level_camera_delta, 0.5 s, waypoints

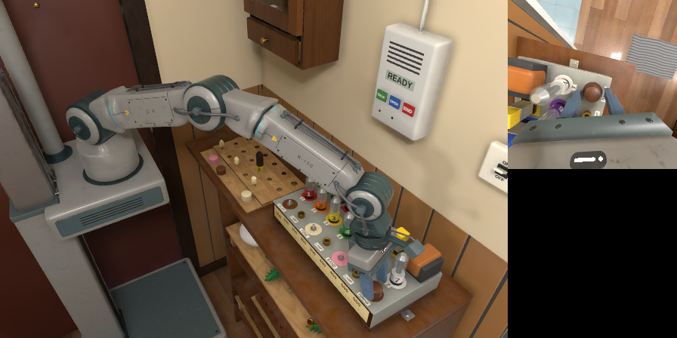R 220 682 479, 15 98 -14, -69 0 -73, 45. Base. Camera 776, -3 61 79, 100 5 0

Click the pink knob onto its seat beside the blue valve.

R485479522501497501500 B500500500
